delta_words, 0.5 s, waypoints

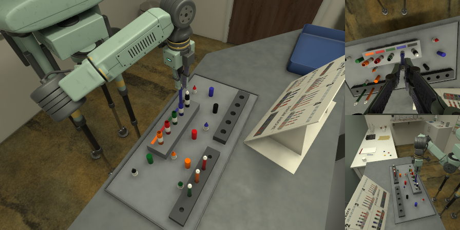R 0 495 529, 0 100 0, 68 0 73, 9. Base. Camera 707, -4 78 62, 100 5 0

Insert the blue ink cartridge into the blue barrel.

R down 71 close 9 B500500500
